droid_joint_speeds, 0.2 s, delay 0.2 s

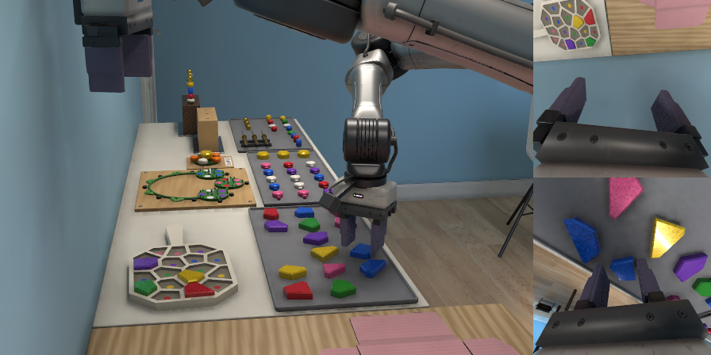R joints 82 50 -113 136 -115 74 23, 323 -193 885, 0 0 -100, 93 -38 0, 42. L joints 111 21 -98 70 108 -97 48, 614 120 1211, 0 0 -100, 0 100 0, 94. Torso joints 431. Base. Camera 333 907 1345, 13 -94 -31, -99 -14 0

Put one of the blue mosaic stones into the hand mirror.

[0.00, -0.03, -0.12, -0.04, -0.08, -0.09, -0.01, 0.56, 0.00, 0.00, 0.00, 0.00, 0.00, 0.00, 0.00, 0.00, 0.001, 0.000, 0.000, 0.00]
